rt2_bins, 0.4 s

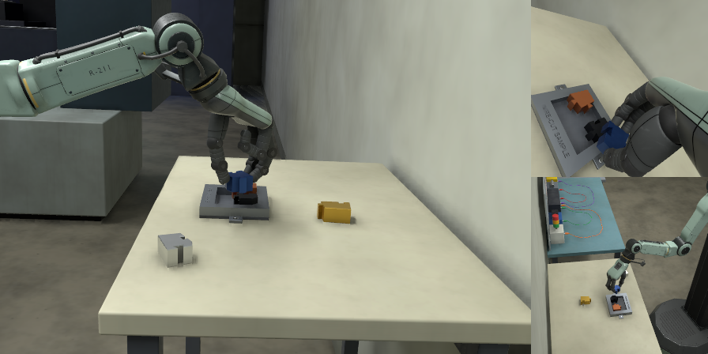R 691 23 947, 2 1 -100, 97 26 2, 34, tips 20 29 149, 30 82 150, 8 82 150, -13 51 67. Camera 444 -908 1195, 29 92 -26, 96 -29 5

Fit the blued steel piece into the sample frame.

0 148 163 124 129 128 53 212 128 128 128 128 128 128 128 128 128 128 128 128
